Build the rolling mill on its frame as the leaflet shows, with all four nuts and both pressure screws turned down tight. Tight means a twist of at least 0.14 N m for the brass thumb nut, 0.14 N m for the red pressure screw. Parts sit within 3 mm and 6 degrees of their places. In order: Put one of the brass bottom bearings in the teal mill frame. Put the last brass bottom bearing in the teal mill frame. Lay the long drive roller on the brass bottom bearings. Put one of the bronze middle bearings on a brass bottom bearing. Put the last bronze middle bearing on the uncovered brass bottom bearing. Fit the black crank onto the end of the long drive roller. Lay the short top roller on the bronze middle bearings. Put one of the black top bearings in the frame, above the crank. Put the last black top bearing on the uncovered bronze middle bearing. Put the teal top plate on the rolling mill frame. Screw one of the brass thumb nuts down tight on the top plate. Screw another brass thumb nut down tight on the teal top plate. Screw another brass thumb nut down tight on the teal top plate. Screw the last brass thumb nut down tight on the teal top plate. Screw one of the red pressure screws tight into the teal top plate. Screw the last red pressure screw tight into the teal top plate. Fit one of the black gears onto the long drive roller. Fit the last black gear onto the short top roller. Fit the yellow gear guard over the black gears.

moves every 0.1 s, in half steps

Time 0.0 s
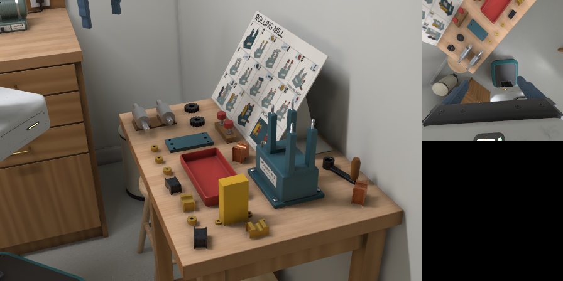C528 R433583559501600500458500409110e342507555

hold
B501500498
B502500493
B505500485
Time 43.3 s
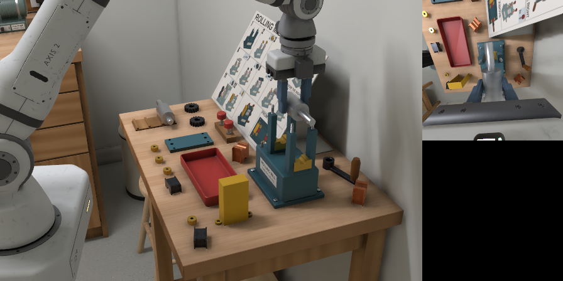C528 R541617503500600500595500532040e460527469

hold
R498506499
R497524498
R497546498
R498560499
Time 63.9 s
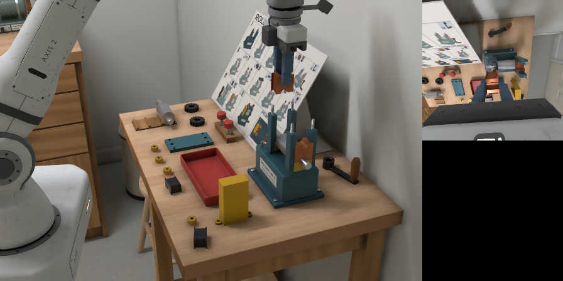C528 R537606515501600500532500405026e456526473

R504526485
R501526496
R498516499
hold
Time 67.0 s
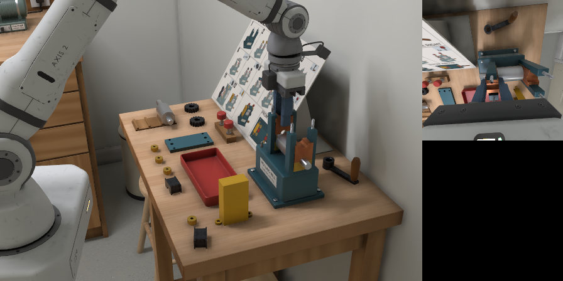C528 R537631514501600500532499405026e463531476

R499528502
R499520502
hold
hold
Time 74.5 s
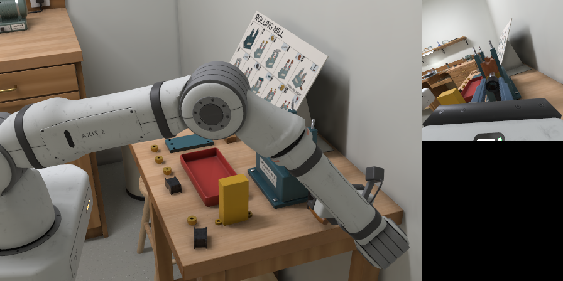C528 R549640478467501595592525531027e500578433

hold
R498500506
hold
hold
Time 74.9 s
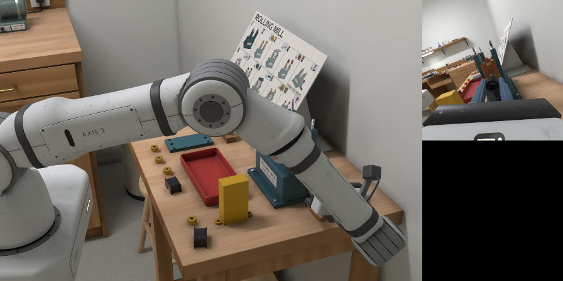C528 R549640480467500595592525531027e500578434

hold
R499500502498500499500
R498500506
R495500509
R495500509
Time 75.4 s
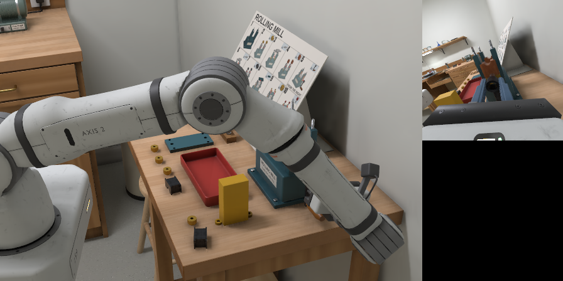C528 R548640481468501595592525531027e500577434

R495500509
R497498510
R496498512
R496498512
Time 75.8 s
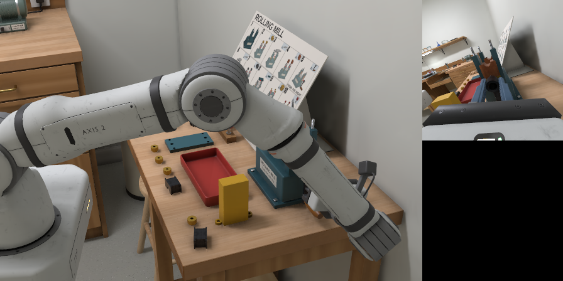C528 R548640483468501595592525531027e500577435

R496500512
R497500510
R495500509
R496498512
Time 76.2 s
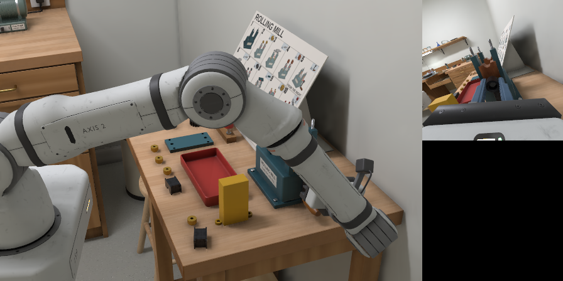C528 R547640485468501595592525531027e500576437

R496498512
R496500512
R497500508
hold
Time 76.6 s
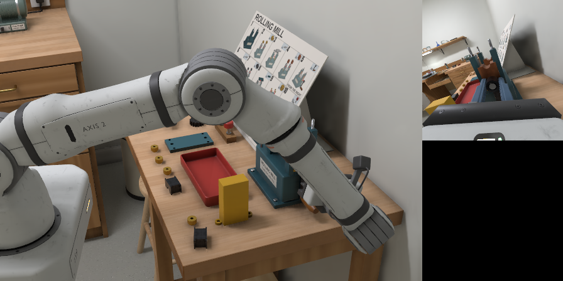C528 R546640487468501595592525531027e500575438

hold
hold
R500500500500500500510
R500500500500500500509
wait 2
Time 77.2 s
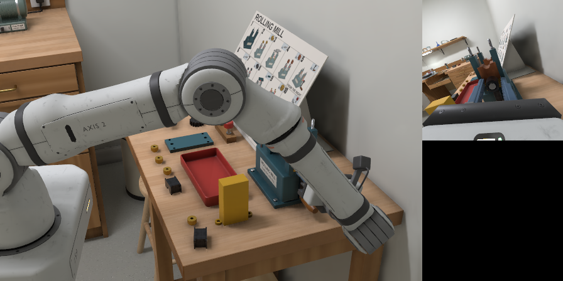C528 R546640487467501595592525531036e500575438

hold
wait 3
R504498485
R509498469
R508498451
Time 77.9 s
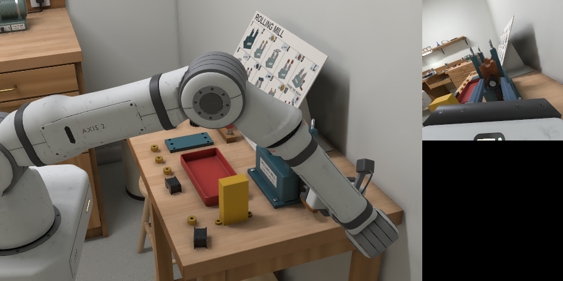C528 R548640483468501595592525531036e500576436

R499496446500500500503
R472490445497500498500
R440484453494500498503
R410482476489500494500
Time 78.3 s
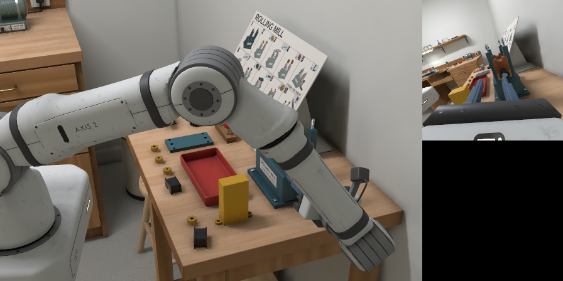C528 R540638473468504595592525530041e497571430

R396482500483500492503
R390484524479498488500
R394488539475498486500
R398492553471496485500
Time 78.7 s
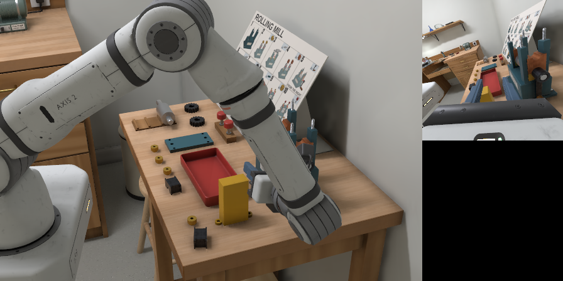C528 R521636477469517594594522527044e487551432

R404494562467496484505
R410496570465496483500
R415496573466498481503
R420498577468498483500
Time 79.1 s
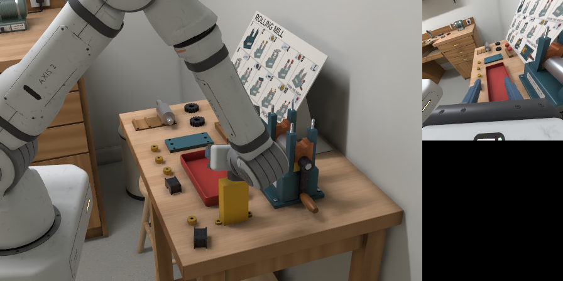C528 R501635492472544585596515523052e472532442

R425500581467496484503
R431502583467496484500
R435502587467496484500
R439502589467496484500
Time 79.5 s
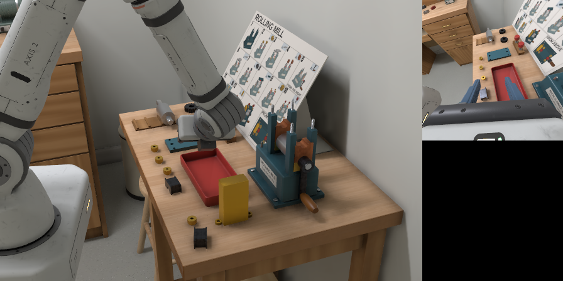C528 R487636509477565572597510523055e454520455

R443502590467496484500
R447504591469496484500
R450504593469496484503
R454506596468496485500
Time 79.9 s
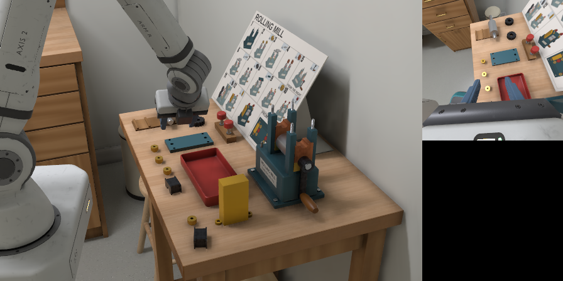C528 R476637528483582555597504524058e440515466

R460506598468496485500
R462508597468494485500
R466508600468494485500
R469510602467496487500
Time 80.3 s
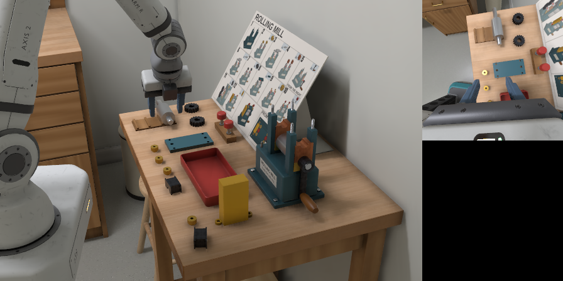C528 R468638548491594534596500527058e433516478

R473512603467496487500
R477514601469496488500
R482516602471496488500
R486520603475496490500
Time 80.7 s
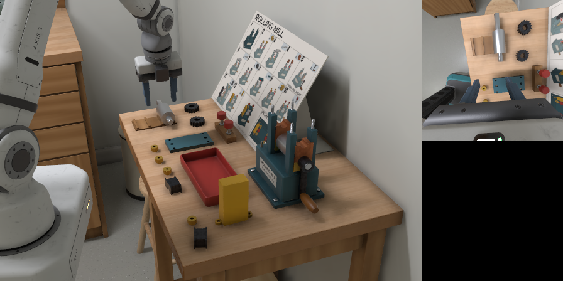C528 R464641567497599515595498530058e432524495

R490524604479496491500
R494528599485498493500
R499532590489500494500
R503538568494500498500
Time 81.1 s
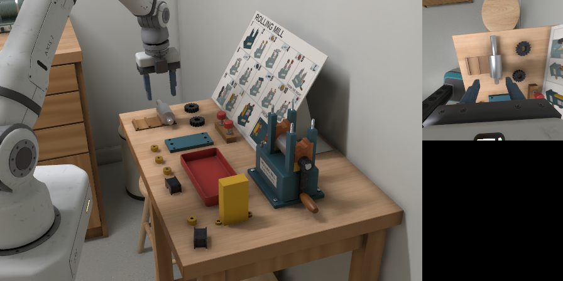C528 R462647589503600502595497531058e432538513

R504542546
R504536524
R501526508
R502514501
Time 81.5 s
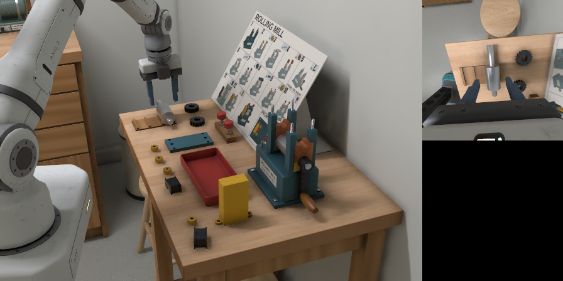C528 R463654593502600501595497532058e433545520

R501506498
hold
hold
hold
R500512500
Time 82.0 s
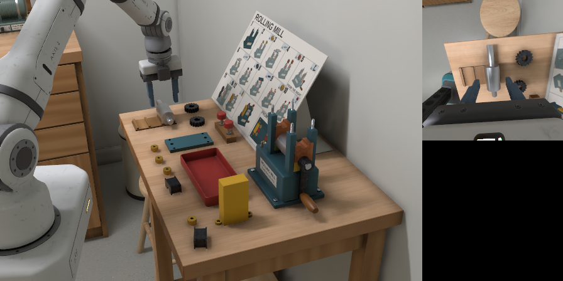C528 R463654593502600502595497532058e433546520

R500526500
R502538501
R502540501
R500536500
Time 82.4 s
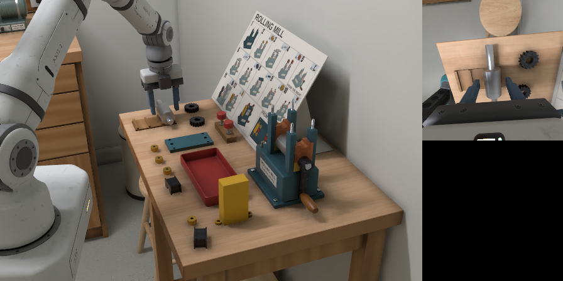C528 R463662594502600502595497532058e434549522

R500528500
R498516499
hold
hold
R500498500500500500460
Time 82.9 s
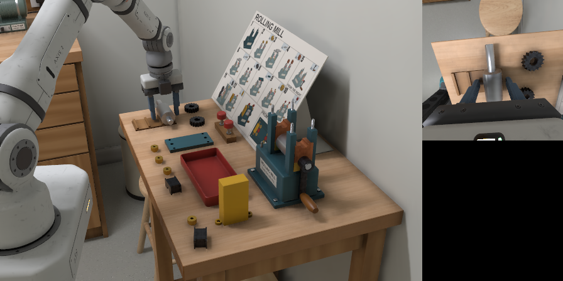C528 R463665593502600502595497532058e435551524

R500500500500500500460
R500500500500500500460
R500500500500500500460
R500498500500500500460
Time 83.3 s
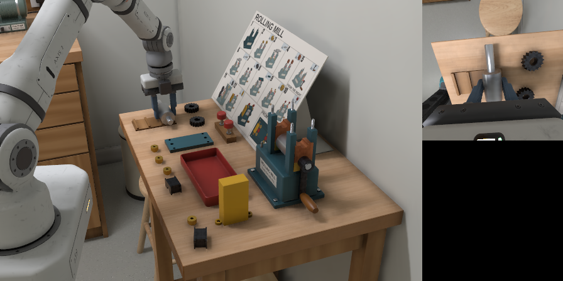C528 R463665594502600502595497532040e435551524

R500500500500500500490
R500500500500500500490
R500500500500500500490
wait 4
R500484500
R501466498
R510444490
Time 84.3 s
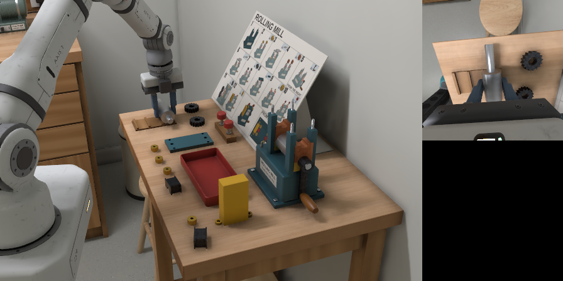C528 R463664594502600501595498532040e435550523

R521428476
R537422458
R550422442
R558428429
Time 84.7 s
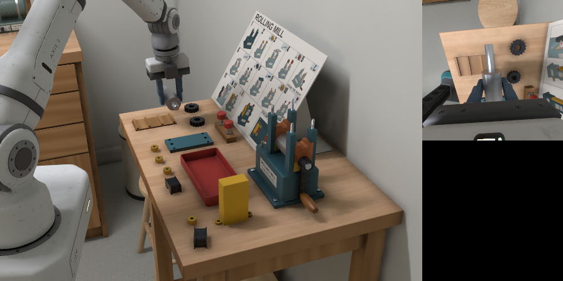C528 R470649586502600502595497532040e436540514

R562432427
R563436425
R564438423
R564440421499500502500
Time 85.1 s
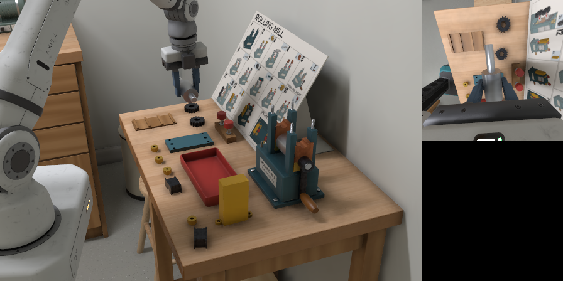C528 R483637571502600502595497532040e439531502

R567442420
R567444420
R567446420
R568448419
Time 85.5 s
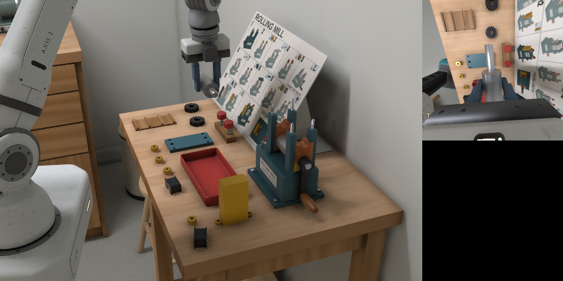C528 R497626554501600501595498532040e443526491

R568450419
R569452417
R569452417
R569456417499500502500
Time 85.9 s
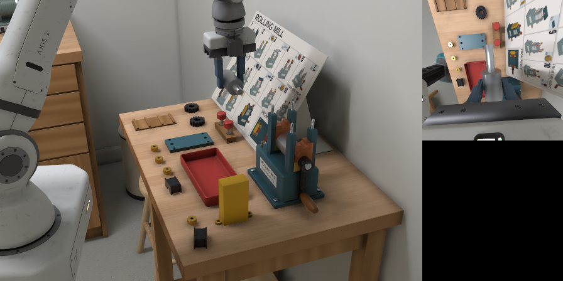C528 R511617538501600501595498532040e446523481

R571458418
R572460417
R572462417
R571468416
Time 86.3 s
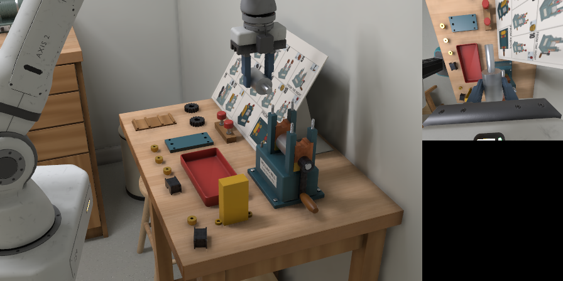C528 R526610521500600501595499532040e450522474

R568476419
R561488428
R551502441
R533524460
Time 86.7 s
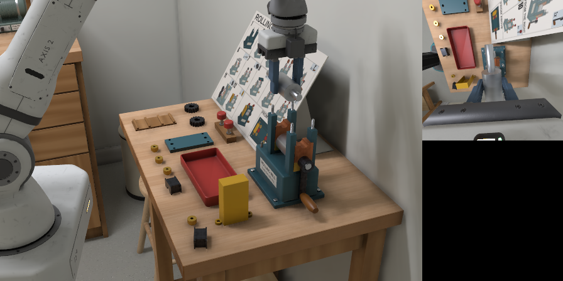C528 R537608507500600501595499532040e457524469

R517538478
R505538491
R498526499
R497510500
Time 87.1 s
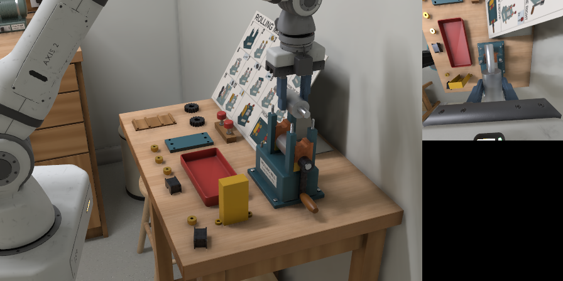C528 R541616503501600500595499532040e460527469

R497500500
hold
hold
R500506500
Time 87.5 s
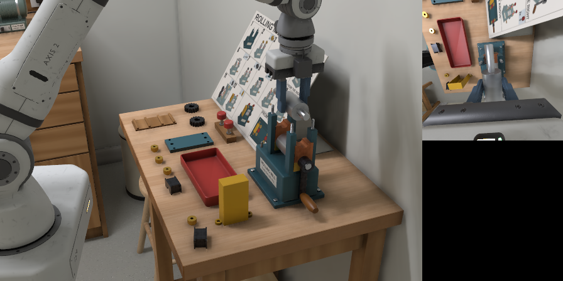C528 R541617503501600500595499532040e460527469

R500518500
R498532499
R498534499
R498530499
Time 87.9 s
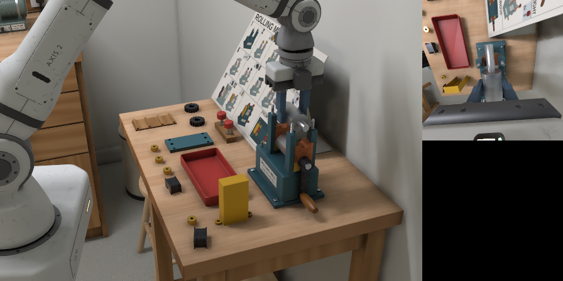C528 R541623503501600500595499532040e462528470

R498518499
R497506500
hold
hold
R500494500
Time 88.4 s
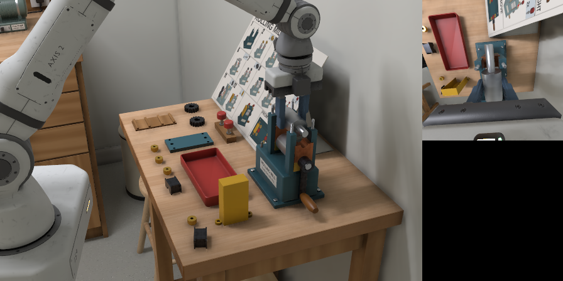C528 R541627503501600500595499532040e463529471

hold
R498496499499500502500
R498502499
R498506499500500503500
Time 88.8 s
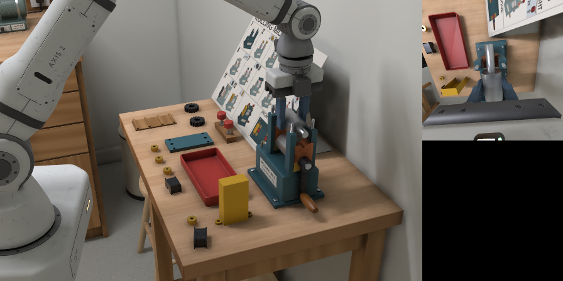C528 R541628503500600500595500532040e463530471

R498506499
R498504499
R498504499
R500506500
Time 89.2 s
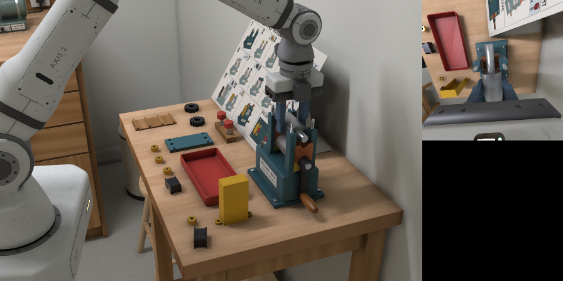C528 R541629503499600500595501532040e465530471

R500506500
R500506500
R497506500
R497504500
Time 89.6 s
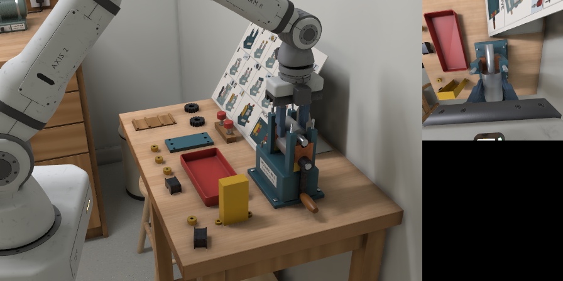C528 R541632503499600500595501532040e465531472

R498500499
hold
hold
hold
R497498500500500500510
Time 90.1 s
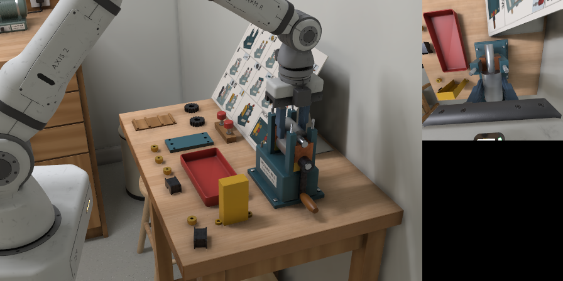C528 R541633503499600500595501532040e466531472

R497498500500500500508
hold
R500502500
hold
